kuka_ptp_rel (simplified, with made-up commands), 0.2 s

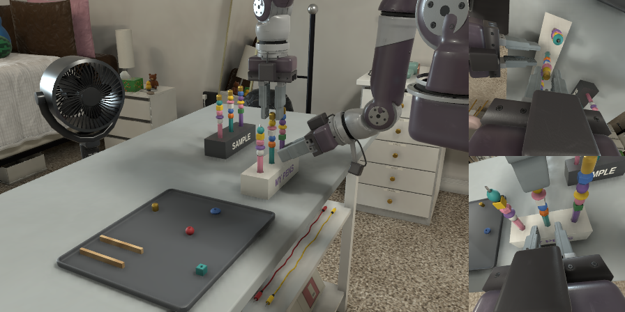R joints -50 34 67 75 33 -57 -3, 431 96 863, 82 27 -50, 31 -95 0, 30. L joints -11 28 30 85 0 37 125, 469 108 948, -1 0 -100, 91 41 -1, 22. Torso joints 754. Base. Camera -163 826 1206, 68 -65 -35, -69 -72 -1

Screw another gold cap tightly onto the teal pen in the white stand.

L: PTP_REL {A1 -0.16, A2 -0.17, A3 0.22, A4 0.26, A5 -0.61, A6 -0.48, A7 0.52}
L: GRIP(0.4)
